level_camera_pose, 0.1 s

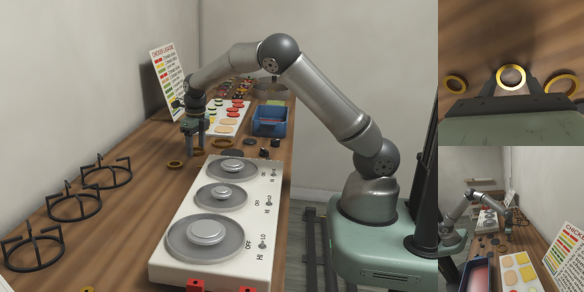R -75 503 1200, 0 100 0, 52 0 85, 61. Base. Camera 518, 0 38 93, 100 -1 0
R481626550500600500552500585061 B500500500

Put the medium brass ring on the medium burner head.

R482623549500600500552500585048
